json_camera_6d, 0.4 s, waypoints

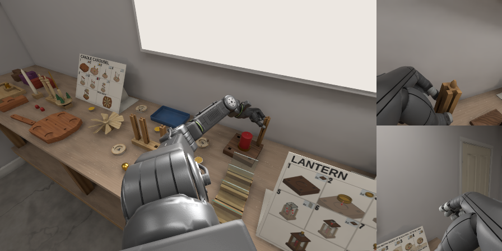R 493 101 -161, 20 -1 98, 94 -27 -19, 81, tips 13 -10 103, 18 89 104, 3 89 105, -11 90 102, -24 88 86. L 335 -4 769, 65 76 -1, -61 51 -61, 8, tips 13 -25 104, 13 -53 105, 6 -38 53, -9 -35 47, -18 -35 43. Base. Head 77 40. Camera 650, 0 -77 -64
{"right": {"position": [0.493, 0.101, -0.161], "rotation": [-0.271, -0.962, 0.042, 0.942, -0.274, -0.192], "gripper": 0.081, "thumb": [0.013, -0.010, 0.103], "index": [0.018, 0.089, 0.104], "middle": [0.003, 0.089, 0.105], "ring": [-0.011, 0.090, 0.102], "little": [-0.024, 0.088, 0.086]}, "left": {"position": [0.335, -0.004, 0.769], "rotation": [0.458, -0.397, -0.795, -0.609, 0.511, -0.606], "gripper": 0.008, "thumb": [0.013, -0.025, 0.104], "index": [0.013, -0.053, 0.105], "middle": [0.006, -0.038, 0.053], "ring": [-0.009, -0.035, 0.047], "little": [-0.018, -0.035, 0.043]}, "base": [0.000, 0.000, 0.000], "head": [1.335, 0.696]}

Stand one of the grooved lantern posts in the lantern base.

{"right": {"position": [0.493, 0.102, -0.162], "rotation": [-0.271, -0.962, 0.041, 0.942, -0.274, -0.193], "gripper": 0.081, "thumb": [0.013, -0.010, 0.103], "index": [0.018, 0.089, 0.104], "middle": [0.003, 0.089, 0.105], "ring": [-0.011, 0.090, 0.102], "little": [-0.024, 0.088, 0.086]}, "left": {"position": [0.335, 0.005, 0.775], "rotation": [0.454, -0.402, -0.795, -0.602, 0.519, -0.606], "gripper": 0.000, "thumb": [0.013, -0.033, 0.102], "index": [0.014, -0.044, 0.103], "middle": [0.006, -0.038, 0.053], "ring": [-0.008, -0.035, 0.047], "little": [-0.018, -0.034, 0.044]}, "base": [0.000, -0.001, 0.000], "head": [1.324, 0.693]}
